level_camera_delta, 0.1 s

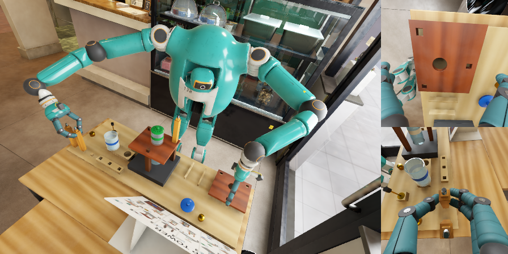R -418 619 564, 63 71 -31, -44 0 -90, 14, tips 0 -15 145, 12 16 146, -12 16 146. L 298 680 406, 0 100 0, -43 0 -90, 126, tips 0 100 127, 12 -100 131, -12 -98 131. Base. Camera 751, 10 67 74, 99 -15 0

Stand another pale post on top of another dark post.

R502470500500500500486t500527486i500481492m500477490 L500500500t500500500i500500500m500498498 B500500500
